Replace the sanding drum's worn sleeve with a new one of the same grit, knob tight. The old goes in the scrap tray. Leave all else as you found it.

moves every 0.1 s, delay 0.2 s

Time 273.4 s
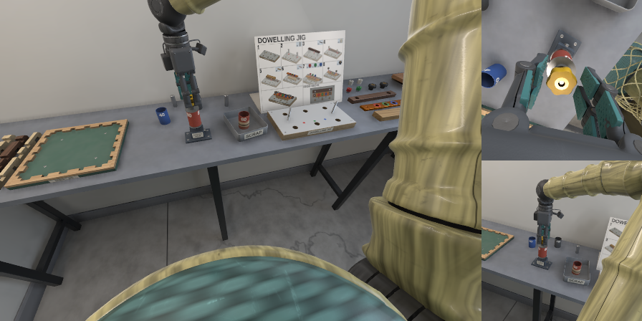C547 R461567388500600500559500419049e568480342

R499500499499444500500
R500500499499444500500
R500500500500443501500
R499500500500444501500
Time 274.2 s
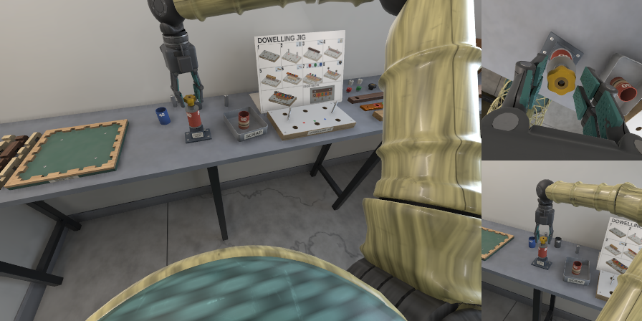C547 R461568388500600500575500566049e577500357

R500499500500446500500
R499499500500447500500
R500500500500447500500
R499501500500447500500e501521511
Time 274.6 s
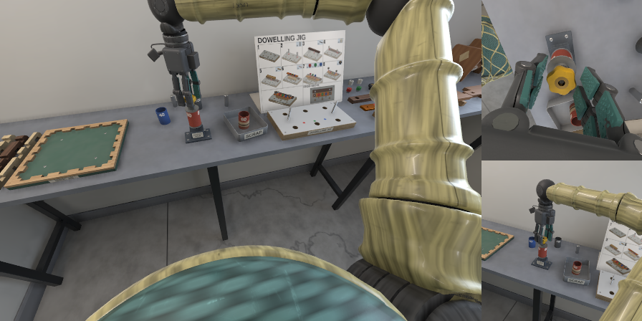C547 R461567388500600500504500600049e578509362

R500500500500446500500
R500500500500447500500
R500499499500447500500
R499499499500447499500
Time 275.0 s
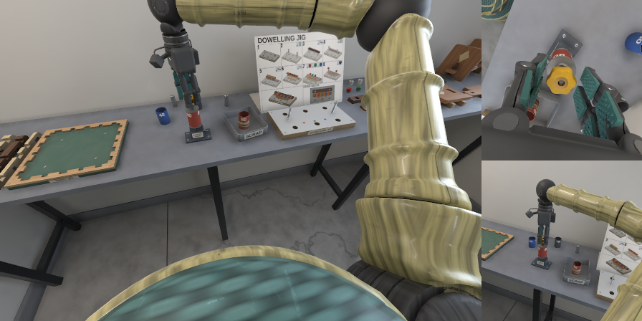C547 R461567388500600500431500573049e579517366

R499500500500447499500
R499500500499446500500e499519508
R500500500499447500500
R500500500500448500500
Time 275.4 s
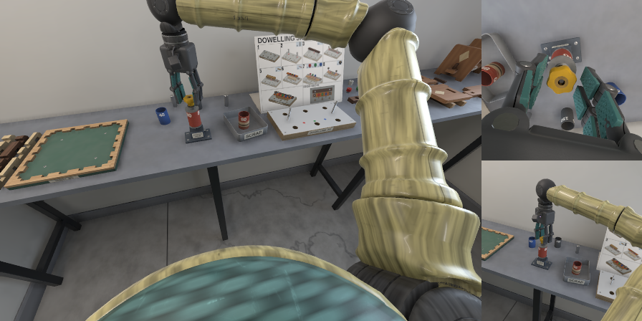C547 R461567388500600500400500502049e579524369

R499500499500453500500
R500500499500465500500
R500500500500482500500
hold
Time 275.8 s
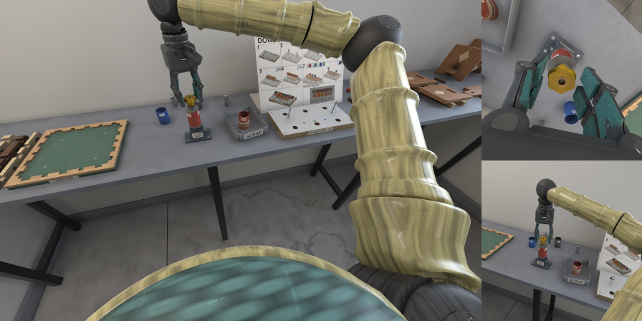C547 R461567388500600500424500435049e578530371

hold
R499500499500500500482
R500500500
hold
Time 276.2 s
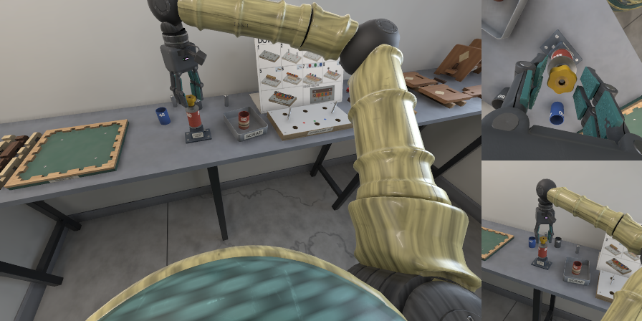C547 R461567388500600500430500428049e578530371

hold
R500500500500508500500
R500500500500525500500e500495498
R500500500500540500500
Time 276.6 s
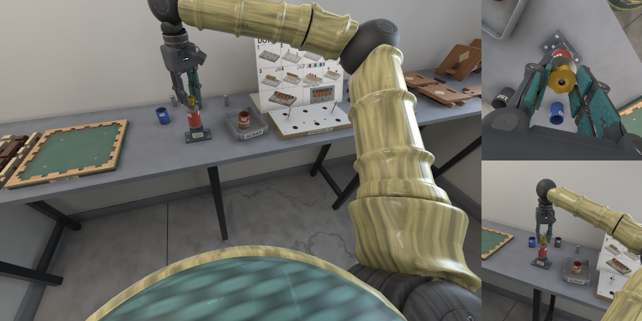C547 R461567388500600500430500429034e578529371

R500500500500548499500
R500500500500552499500e500486495
R500500500501553500500
R500500500501554500500
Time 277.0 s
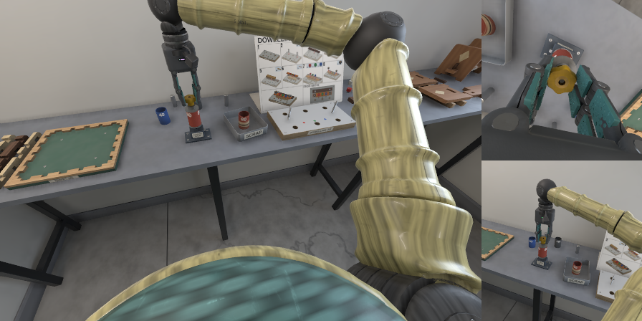C547 R461567388500600500402500482034e579524369

R500500500500554499500
R500500500500553499500
R500500500500553500500e499485493
R500500500500553500500
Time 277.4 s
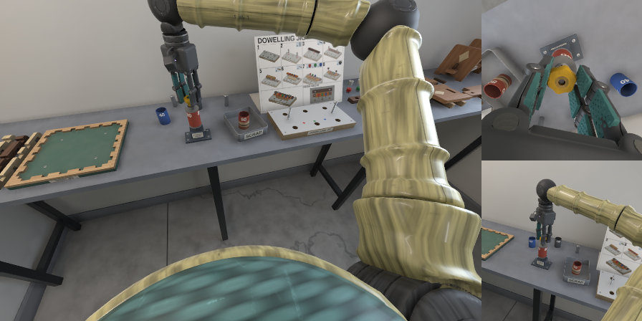C547 R461567388500600500418500558034e579517366

R500500500500554499500
R500500500501554499500
R500500500501554499500
R500501500500553500500e497483491
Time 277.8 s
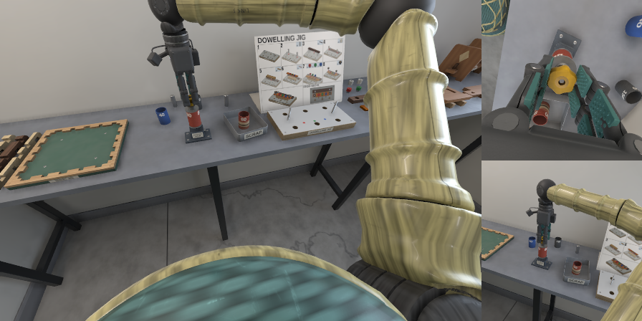C547 R461567388500600500484500599034e578509362

R500501500501554500500
R500501500501556499500
R500501500500557499500
R500501500500556499500
